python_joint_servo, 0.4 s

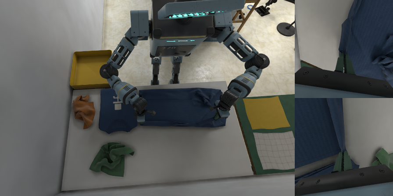R joints 77 44 -64 95 54 -80 -45, 572 -265 79, 31 1 -95, 95 1 31, 4. L joints 101 45 -84 96 -112 78 -37, 580 245 150, 30 0 -96, -96 0 -30, 4. Torso joints 449. Base. Camera 781 -242 1114, -35 3 -94, 5 100 1
right.servo_j([1.351, 0.767, -1.109, 1.660, 0.940, -1.402, -0.784])
right.gripper.move(0.004)
left.servo_j([1.755, 0.782, -1.471, 1.679, -1.946, 1.362, -0.653])
left.gripper.move(0.004)
torso.move(0.449)
base.move(0.000, 0.000, 0.000)

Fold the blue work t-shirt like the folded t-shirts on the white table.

right.servo_j([1.313, 0.810, -1.108, 1.750, 0.885, -1.366, -0.729])
right.gripper.move(0.005)
left.servo_j([1.718, 0.865, -1.480, 1.858, -2.044, 1.332, -0.540])
left.gripper.move(0.006)
